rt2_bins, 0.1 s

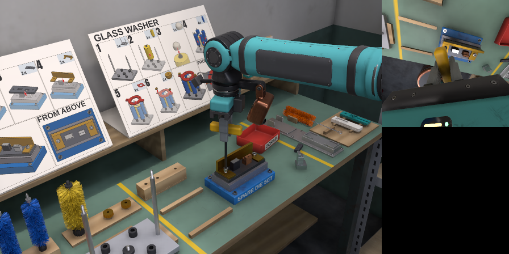R 699 80 189, 0 0 -100, 49 -87 0, 19. Camera 18 713 749, 69 -53 -50, -62 -78 -4

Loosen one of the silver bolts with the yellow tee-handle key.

0 128 128 128 128 128 166 255
